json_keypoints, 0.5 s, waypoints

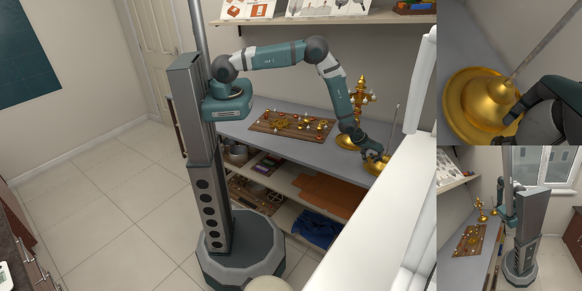R 667 14 61, 3 9 -100, 99 -13 2, 10, tips 15 29 125, 15 64 125, 7 44 74. Base. Camera 244 -1036 865, -21 82 -53, 98 15 -15
{"arm": {"points": [663.4, 2.7, 180.7, 652.4, 15.7, 61.0, 681.7, 11.7, 61.5], "thumb": [15.1, 29.4, 124.6], "index": [15.1, 64.3, 125.2], "middle": [6.6, 43.6, 74.1]}, "base": [0.0, 0.0, 0.000]}

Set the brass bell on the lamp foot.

{"arm": {"points": [653.4, 17.2, 167.4, 638.2, 17.1, 47.4, 668.1, 17.2, 47.4], "thumb": [15.0, 29.4, 124.7], "index": [15.0, 64.7, 125.0], "middle": [6.6, 43.6, 74.2]}, "base": [-0.1, 0.0, 0.000]}
